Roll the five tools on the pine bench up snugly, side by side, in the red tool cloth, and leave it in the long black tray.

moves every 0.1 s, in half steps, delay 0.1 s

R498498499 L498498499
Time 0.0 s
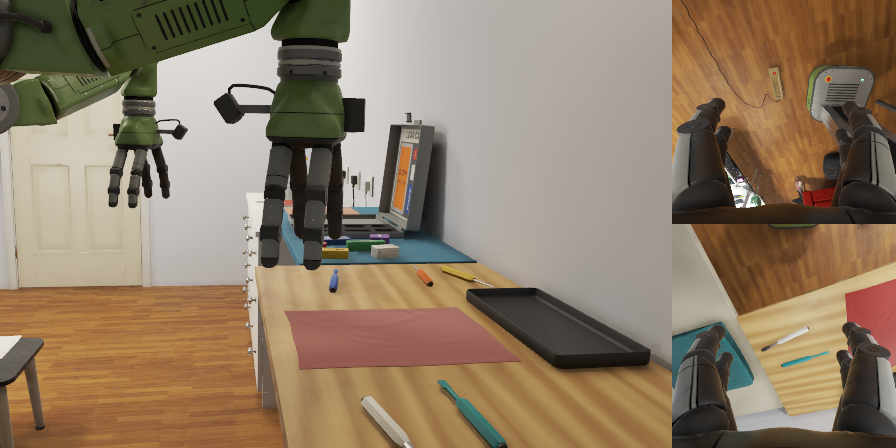C509 R491524397500600500513500599126t518426647i518574647m482574647r482426647e415478391 L406533543500600500487500401127t518574647i518426647m482426647r482574647e363493483

B503501502
B509503506
B519506512
R502502501 B529509519
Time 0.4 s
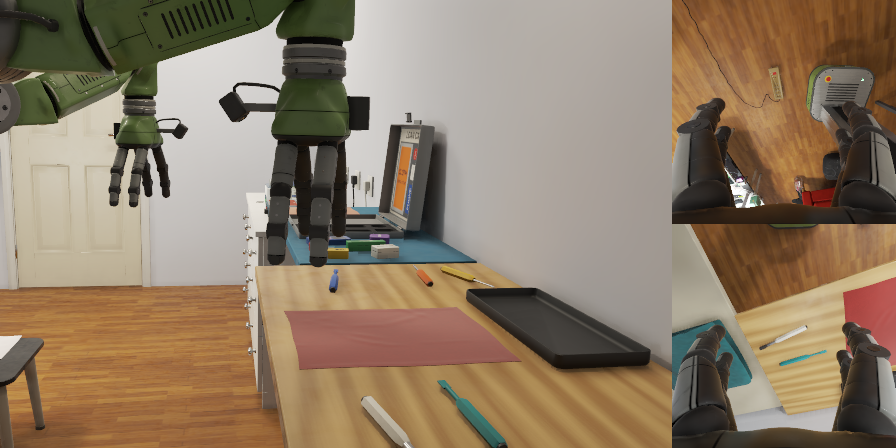C509 R493524399500600500512500599126t518426647i518574647m482574647r482426647e417478392 L407533544500600500488500401127t518574647i518426647m482426647r482574647e364493484

B538512525
B545514529
B550516532
B554517535
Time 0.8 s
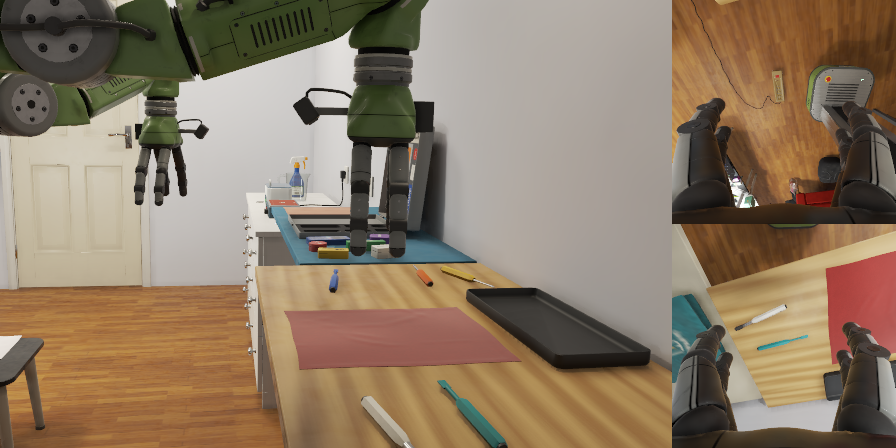C509 R512524413500600500505500600126t518426647i518574647m482574647r482426647e435478400 L416533552500600500495500400127t518574647i518426647m482426647r482574647e376493488

B556518537
B556518537
B554517536
B550516533
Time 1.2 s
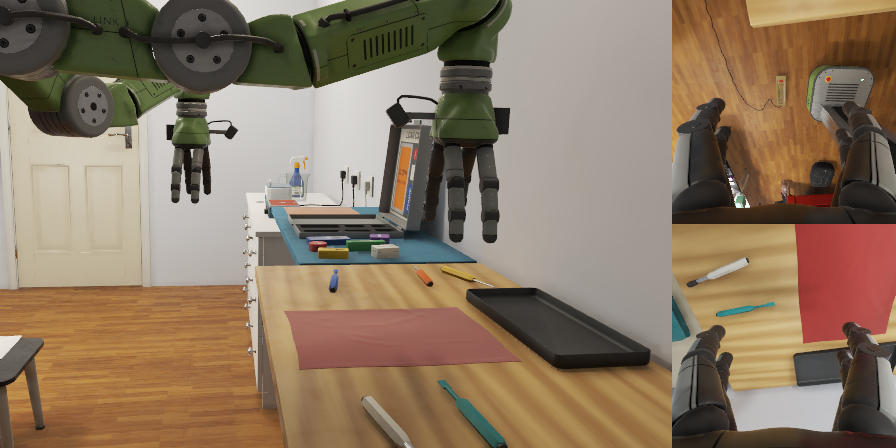C509 R537525437500600500495500600126t518426647i518574647m482574647r482426647e461478415 L428533564500600500506500400127t518574647i518426647m482426647r482574647e394493496

B545514530
L494498498 B538512525
B530509519
B520506513
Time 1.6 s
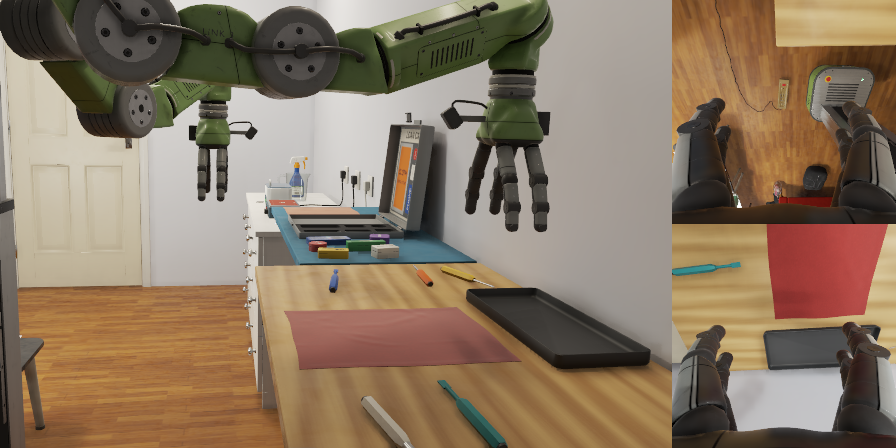C509 R555525457500600500487500599126t518426647i518574647m482574647r482426647e482478429 L435533575500600499514499401127t518574647i518426647m482426647r482574647e408493505

B510503507
hold
hold
hold
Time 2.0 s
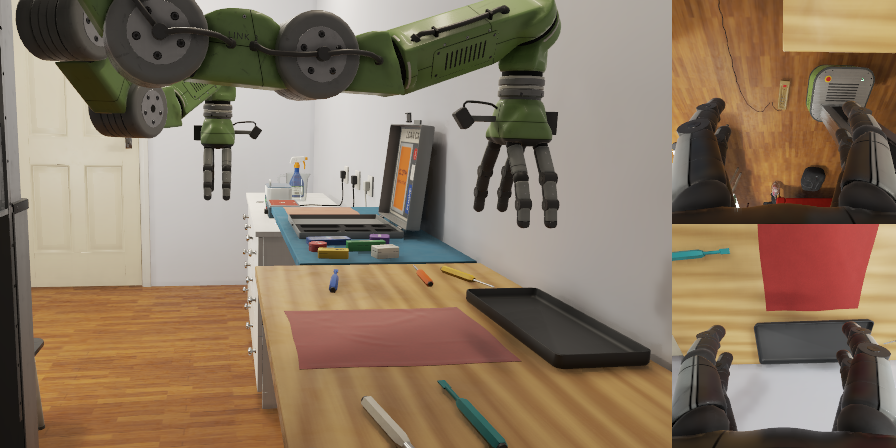C509 R558524461500600500485500599126t518426647i518574647m482574647r482426647e487478434 L436533577500600500515500401127t518574647i518426647m482426647r482574647e412493507

hold
hold
hold
hold
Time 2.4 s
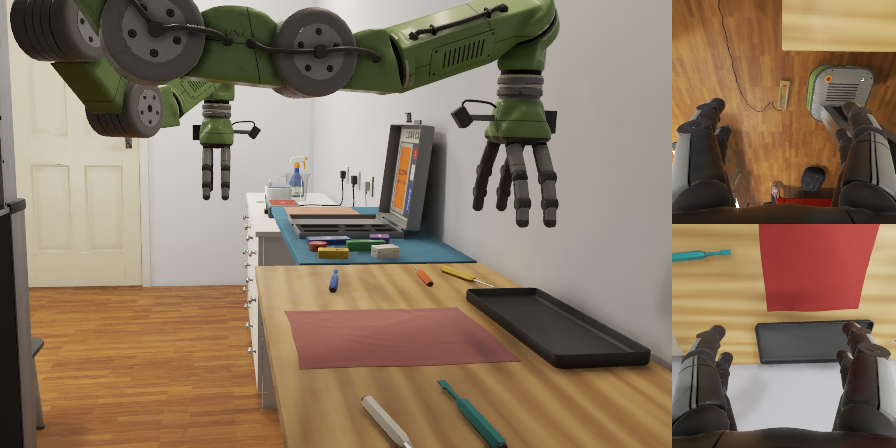C509 R558524461500600500485500599126t518426647i518574647m482574647r482426647e488478434 L436533577500600500515500401127t518574647i518426647m482426647r482574647e412493507

hold
hold
R497500497 L497500497
R498512499e503512500 L498512499e502512501
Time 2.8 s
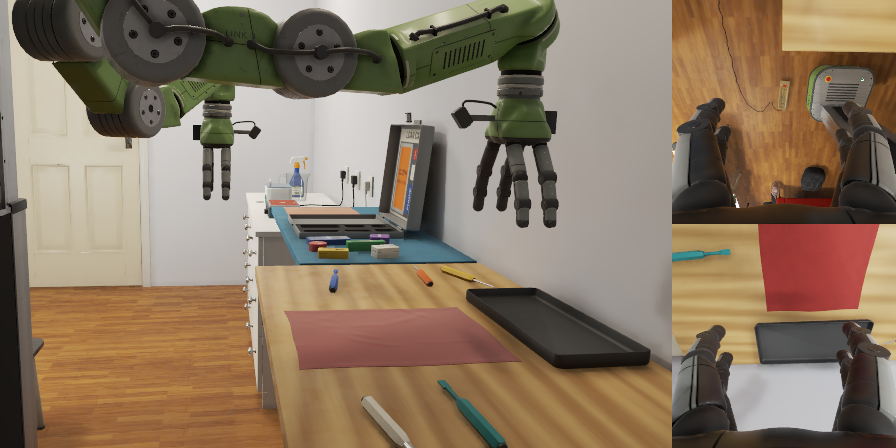C509 R558524461500600500485500599126t518426647i518574647m482574647r482426647e488478434 L436533577500600500515500401127t518574647i518426647m482426647r482574647e412493507

R498528499e503528500 L500528500e502530501
R498544499e500542500 L498544499e500544500
R498552499e500548500 L498554499e500552500
R498552499e500550500 L498552496e500552500
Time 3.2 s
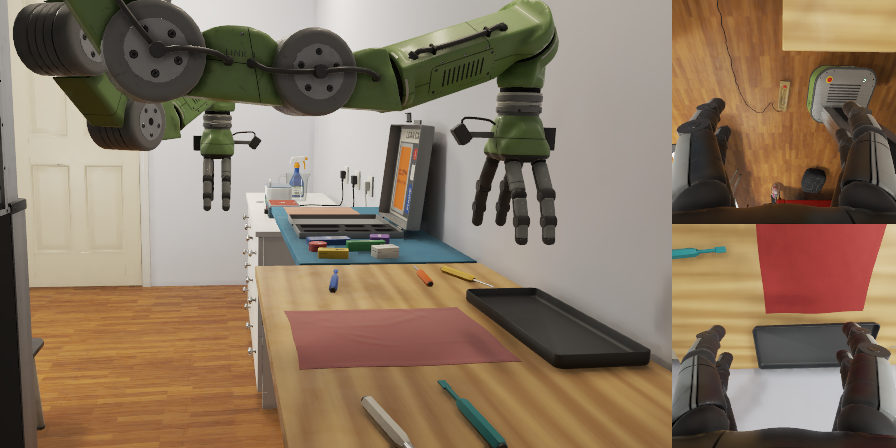C509 R558531461500600500485500599126t518426647i518574647m482574647r482426647e488483434 L436540577500600500515500401127t518574647i518426647m482426647r482574647e412498507

R497548497e502550501 L497548497e500550500
R500540497e503544500 L498540499e502544501
R498528496e503536500 L498530499e500534503
R498510499
